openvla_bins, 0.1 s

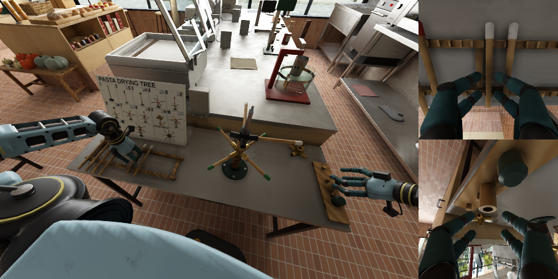R 492 144 522, -32 -2 95, -89 36 -29, 44, tips 18 -30 131, 19 30 131, -19 31 131, -19 -30 131. L -344 84 628, 0 62 78, 97 18 -15, 21, tips 19 18 131, 19 -19 131, -19 -19 131, -19 19 131. Base. Camera 1368, 0 -63 -78

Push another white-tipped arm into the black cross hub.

128 128 128 128 128 128 102 128 128 128 128 128 128 128 128 128 128 128 128 129 128 128 128 128 128 47 128 128 128 128 128 128 128 128 128 128 128 128 128 128 128
